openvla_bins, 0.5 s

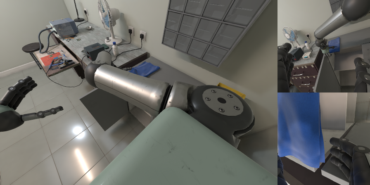R -125 -132 880, 37 25 89, -62 79 3, 101, tips 0 -98 131, 23 21 146, 0 21 146, -23 21 146. L -365 14 381, 55 -59 59, 73 68 0, 126, tips 0 76 145, 23 -74 147, 0 -74 147, -23 -74 147. Camera 1393, 0 -63 -78

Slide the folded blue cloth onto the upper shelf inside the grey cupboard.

145 118 142 129 129 127 204 128 128 128 128 128 128 128 128 128 128 128 128 128 128 128 128 128 128 255 128 128 128 128 128 128 128 128 128 128 128 128
